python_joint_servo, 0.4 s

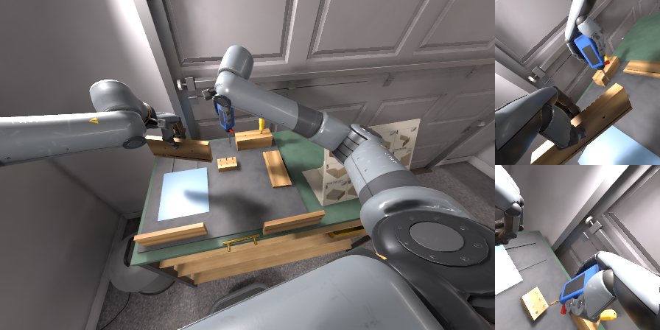R joints 58 48 -42 104 48 -85 43, 652 -125 294, 1 -8 -100, 98 21 -1, 37, tips 17 21 123, 26 72 125, 6 76 125, -14 67 122. L joints 101 65 -99 115 73 -43 52, 602 56 268, 1 0 -100, -86 51 0, 11, tips 17 -34 123, 25 -62 124, 6 -62 125, -14 -61 121. Torso joints 723. Base. Camera 125 -26 635, 62 -22 -75, -33 -94 0
right.servo_j([1.015, 0.831, -0.739, 1.821, 0.838, -1.490, 0.745])
right.gripper.move(0.037)
right.move_thumb(0.017, 0.021, 0.123)
right.move_index(0.026, 0.072, 0.125)
right.move_middle(0.006, 0.076, 0.125)
right.move_ring(-0.014, 0.067, 0.122)
left.servo_j([1.756, 1.137, -1.724, 2.012, 1.269, -0.745, 0.904])
left.gripper.move(0.011)
left.move_thumb(0.017, -0.034, 0.123)
left.move_index(0.025, -0.062, 0.124)
left.move_middle(0.006, -0.062, 0.125)
left.move_ring(-0.014, -0.061, 0.121)
torso.move(0.723)
base.move(0.000, 0.000, 0.000)

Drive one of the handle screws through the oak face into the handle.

right.servo_j([1.001, 0.822, -0.753, 1.778, 0.820, -1.447, 0.722])
right.gripper.move(0.022)
right.move_thumb(0.021, 0.064, 0.105)
right.move_index(0.023, 0.040, 0.112)
right.move_middle(0.006, 0.055, 0.117)
right.move_ring(-0.014, 0.066, 0.121)
left.servo_j([1.757, 1.139, -1.724, 2.014, 1.269, -0.746, 0.905])
left.gripper.move(0.000)
left.move_thumb(0.024, -0.075, 0.100)
left.move_index(0.023, -0.034, 0.110)
left.move_middle(0.006, -0.047, 0.118)
left.move_ring(-0.014, -0.055, 0.119)
